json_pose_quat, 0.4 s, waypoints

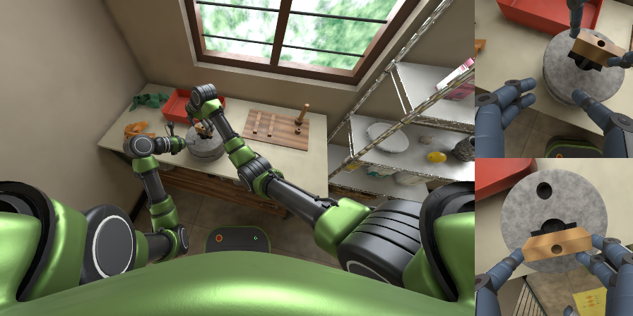R 619 182 176, 1 -1 -100, -48 -88 0, 74, tips 0 -46 145, 12 53 146, -12 37 147. L 519 251 191, 61 2 -79, 3 -100 0, 47, tips 0 33 145, 12 -32 146, -12 -32 147. Base. Camera 100 2 795, 49 0 -87, 0 -100 0
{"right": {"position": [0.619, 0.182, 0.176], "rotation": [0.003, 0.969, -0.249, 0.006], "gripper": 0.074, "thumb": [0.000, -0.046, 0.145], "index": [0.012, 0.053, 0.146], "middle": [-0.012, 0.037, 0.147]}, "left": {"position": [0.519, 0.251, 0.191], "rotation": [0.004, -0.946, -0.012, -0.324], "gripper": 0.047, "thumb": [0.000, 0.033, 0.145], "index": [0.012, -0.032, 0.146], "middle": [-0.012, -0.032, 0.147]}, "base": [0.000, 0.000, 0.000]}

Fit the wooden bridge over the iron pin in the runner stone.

{"right": {"position": [0.619, 0.182, 0.163], "rotation": [0.005, 0.969, -0.249, 0.006], "gripper": 0.059, "thumb": [0.000, -0.036, 0.145], "index": [0.012, 0.037, 0.146]}, "left": {"rotation": [0.005, -0.946, -0.012, -0.324], "index": [0.012, -0.031, 0.146], "middle": [-0.012, -0.031, 0.146]}}
